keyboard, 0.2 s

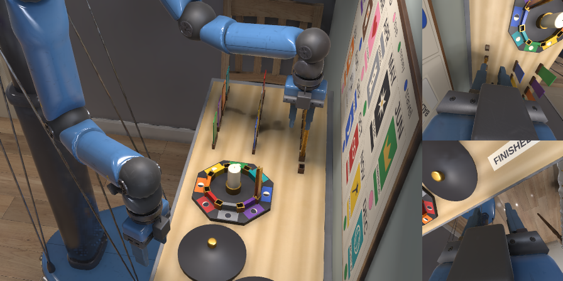R -130 874 586, 0 100 0, -50 0 -87, 54. L 219 806 911, 0 100 0, -97 0 24, 28. Base. Camera 989, 0 69 72, 100 0 0

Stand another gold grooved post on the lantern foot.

L> d22 f17 w25 q3
